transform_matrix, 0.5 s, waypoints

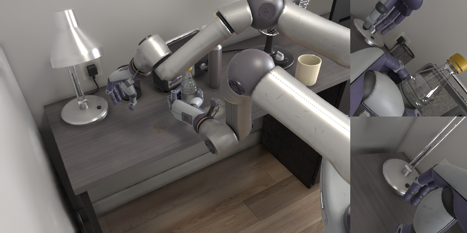R 750 -78 100, 7 1 -100, 96 -25 7, 44, tips 16 21 137, 25 82 138, 5 82 138, -15 82 134. L 570 -192 98, 18 -98 -6, -98 -18 0, 41, tips 16 -18 137, 25 -76 138, 6 -76 138, -14 -78 134. Camera 273 655 745, 29 -71 -64, -94 -33 -7
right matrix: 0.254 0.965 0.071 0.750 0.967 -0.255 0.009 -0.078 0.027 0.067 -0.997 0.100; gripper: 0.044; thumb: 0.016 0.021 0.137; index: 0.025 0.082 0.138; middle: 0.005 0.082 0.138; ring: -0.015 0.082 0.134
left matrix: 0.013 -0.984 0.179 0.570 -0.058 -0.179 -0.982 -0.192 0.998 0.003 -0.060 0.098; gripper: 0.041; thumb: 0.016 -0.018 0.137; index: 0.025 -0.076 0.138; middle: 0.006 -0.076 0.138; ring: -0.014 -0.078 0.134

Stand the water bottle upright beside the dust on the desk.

right matrix: 0.236 0.968 0.083 0.756 0.971 -0.238 0.012 -0.079 0.031 0.078 -0.996 0.095; thumb: 0.016 0.022 0.136; index: 0.026 0.082 0.138; ring: -0.015 0.083 0.134
left matrix: 0.015 -0.984 0.178 0.570 -0.061 -0.179 -0.982 -0.192 0.998 0.004 -0.063 0.096; gripper: 0.027; thumb: 0.018 -0.038 0.133; index: 0.025 -0.065 0.135; middle: 0.005 -0.068 0.135; ring: -0.016 -0.075 0.133
